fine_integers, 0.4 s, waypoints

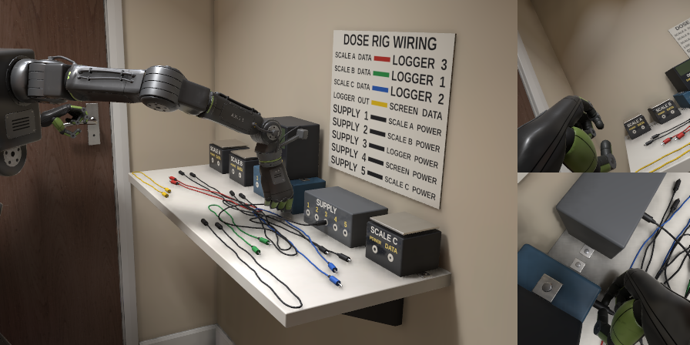R 267 -747 24, 55 26 -79, -55 -59 -59, 0, tips 18 36 106, 19 56 108, 6 45 63, -10 43 56, -22 42 51. L 408 -63 169, 40 -71 -59, -42 43 -80, 9, tips 18 -30 106, 17 -65 108, 6 -43 74, -10 -40 66, -22 -39 60. Base. Camera -1178 -1131 504, 93 28 -25, 29 -96 1
26743,-74727,2380,-23631,10362,-5799,0,1806,3621,10613,1854,5574,10829,634,4470,6289,-1046,4311,5584,-2198,4206,5108,40786,-6332,16884,-8737,25129,-13388,919,1759,-2978,10615,1749,-6459,10796,620,-4336,7411,-978,-3999,6607,-2155,-3927,5951,0,0,0

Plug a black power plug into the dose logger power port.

27243,-74992,2380,-23356,10925,-5616,63,2120,6024,8935,2472,3296,8920,635,4479,6292,-1067,4344,5553,-2140,4164,5111,40761,-6430,16899,-8769,25090,-13414,911,1776,-2910,10590,1728,-6459,10715,603,-4373,7409,-1002,-4019,6594,-2091,-3884,5966,3,0,1
